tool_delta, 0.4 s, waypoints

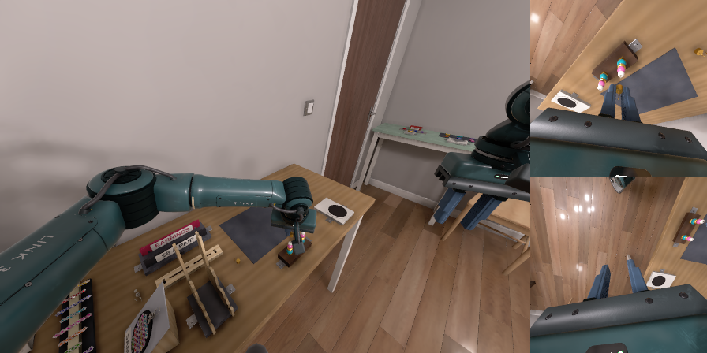R 360 242 245, 0 100 1, -92 -1 38, 31. L 80 421 371, 8 94 34, -97 0 23, 11. Base. Camera 542, 0 52 86, 100 0 0

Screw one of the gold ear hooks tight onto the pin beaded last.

R500500500500500500501 L501499503500500500497
